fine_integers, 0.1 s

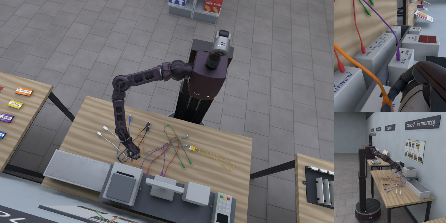R 524 -308 1001, 72 -2 -69, 3 100 0, 2, tips 16 27 91, 16 45 92, 6 38 53, -9 36 47, -18 35 43. Base. Camera 738 -122 2210, -43 -4 -90, -22 97 6
52369,-30768,100080,320,23371,-88,237,1564,2660,9077,1582,4514,9216,567,3801,5271,-886,3612,4717,-1845,3546,4294,0,0,0

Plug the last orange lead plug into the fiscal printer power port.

52526,-30803,99302,290,23476,-160,0,1711,4852,7588,2162,2202,6918,566,3805,5269,-903,3636,4707,-1815,3547,4296,-7,8,-1
